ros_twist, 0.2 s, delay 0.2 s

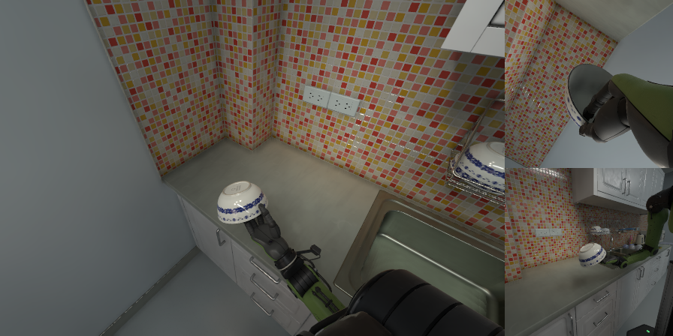R 414 -220 236, 46 7 88, 84 30 -46, 0, tips 16 39 124, 22 52 125, 1 53 124, -12 56 120. Base. Head -29 43. Camera 123 -40 702, 64 -35 -68, -48 -88 0

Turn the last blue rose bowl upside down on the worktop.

twist: {linear: {x: 0.000, y: 0.000, z: 0.000}, angular: {x: 0.00, y: 0.00, z: 0.00}}
gripper: {position: 0.000}
thumb: {thumb_x: 0.000, thumb_y: 0.000, thumb_z: 0.000}
index: {index_x: 0.000, index_y: 0.000, index_z: 0.000}
middle: {middle_x: 0.000, middle_y: 0.000, middle_z: 0.000}
ring: {ring_x: 0.000, ring_y: 0.000, ring_z: 0.000}
cmd_vel: {linear: {x: 0.000, y: 0.000}, angular: {z: -0.23}}
head: {pan: 0.00, tilt: 0.00}
